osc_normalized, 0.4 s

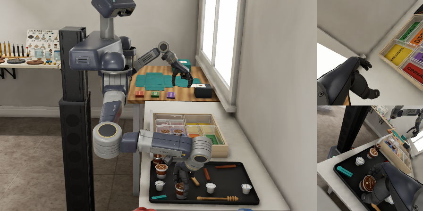R 337 -401 824, 0 0 -100, -26 97 0, 61, tips 15 9 124, 23 85 125, 6 85 125, -10 40 66, -21 39 60. L 397 420 983, 0 0 -100, -97 26 0, 70, tips 15 -4 124, 24 -89 126, 6 -89 125, -10 -40 66, -21 -39 60. Base. Camera 211 -1525 1531, 3 94 -33, 100 -2 2

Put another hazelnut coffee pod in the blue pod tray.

[0.000, -0.005, -0.010, 0.000, 0.000, 0.000, 0.00, 0.000, 0.057, 0.000, 0.001, -0.053, 0.000, 0.000, -0.053, 0.000, 0.000, 0.000, 0.000, 0.000, 0.000, 0.000, 0.000, 0.000, 0.000, 0.000, 0.000, 0.000, -0.47, 0.000, 0.000, 0.000, 0.000, 0.000, 0.000, 0.000, 0.000, 0.000, 0.000, 0.000, 0.000, 0.000, 0.000, 0.000, 0.000, 0.000, 0.000]
